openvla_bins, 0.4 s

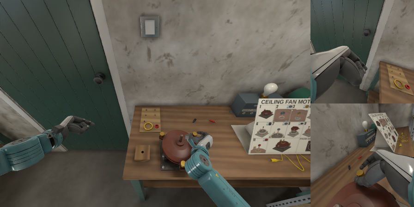R 207 157 612, -19 -12 97, 97 -16 17, 17, tips 15 24 123, 16 68 125, 7 45 63. L -285 95 530, 63 17 76, 57 56 -60, 0, tips 21 -44 80, 18 -48 124, 6 -44 74. Base. Head 0 43. Camera 631, 0 -73 -68

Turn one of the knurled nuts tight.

128 127 129 127 34 39 47 128 128 128 128 128 128 128 128 129 128 128 128 128 128 128 0 128 128 128 128 128 128 128 128 128 128 128 128 128 128
